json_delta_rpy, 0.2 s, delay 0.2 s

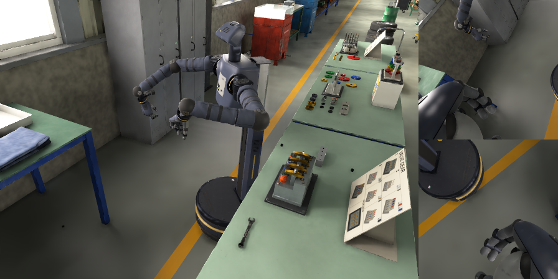R 486 -397 835, -54 -58 -60, 8 68 -73, 24, tips 15 27 124, 23 66 126, 7 66 126, -10 40 66, -21 39 59. L 421 369 1089, 0 0 -100, -20 98 0, 32, tips 15 -23 124, 24 -71 126, 6 -71 125, -10 -40 66, -22 -39 59. Base. Camera 624 1591 1823, -23 -82 -53, -97 25 3

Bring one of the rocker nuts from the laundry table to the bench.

{"right": {"grip": 0.24}, "left": {"position": {"x": -0.6, "y": 0.7, "z": 0.0}}, "base": {"forward": 0.0, "left": 0.0, "turn_left": -1.7}}
